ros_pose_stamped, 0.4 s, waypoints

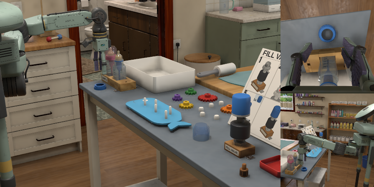R 742 121 92, 0 0 -100, 37 93 0, 70. Base. Camera -526 -1540 642, 64 71 -31, 73 -68 -3
pose: {position: {x: 0.7425, y: 0.1212, z: 0.0920}, orientation: {x: -0.188, y: -0.982, z: 0.000, w: 0.002}}
gripper: {position: 0.0699}
base: {forward: 0.0000, left: 0.0000, turn_left: 0.000}

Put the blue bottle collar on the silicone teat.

pose: {position: {x: 0.7314, y: 0.1253, z: 0.0201}, orientation: {x: -0.189, y: -0.982, z: 0.000, w: 0.001}}
base: {forward: -0.0001, left: -0.0002, turn_left: 0.000}
